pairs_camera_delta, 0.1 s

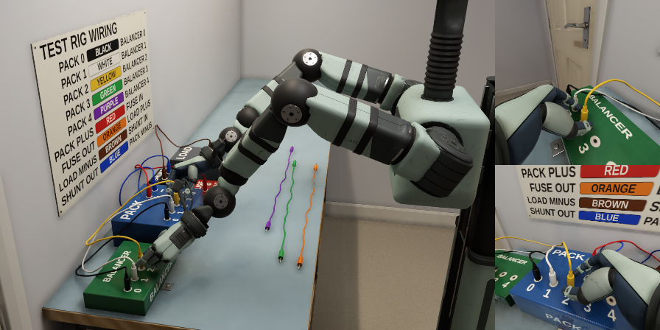R -176 75 1272, -22 90 -37, -96 -14 24, 13, tips 13 22 104, 12 58 105, 6 37 56, -8 35 51. L -221 198 1076, -72 52 46, 28 -39 88, 14, tips 13 -22 105, 13 -59 105, 6 -37 57, -9 -34 52. Base. Camera 678, 1 -92 -40

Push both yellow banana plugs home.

R: position x=+0 y=+0 z=+0 grip=+1 thumb thumb_x=+0 thumb_y=-1 thumb_z=+0 index index_x=+0 index_y=+0 index_z=+0 middle middle_x=+0 middle_y=+0 middle_z=+4 ring ring_x=+0 ring_y=-1 ring_z=+3 | L: position x=+0 y=+0 z=+0 grip=-1 thumb thumb_x=+0 thumb_y=+1 thumb_z=+0 index index_x=+0 index_y=+1 index_z=+0 middle middle_x=+0 middle_y=+0 middle_z=+3 ring ring_x=+0 ring_y=+0 ring_z=+3 | base forward=+0 left=+0 turn_left=+0.0
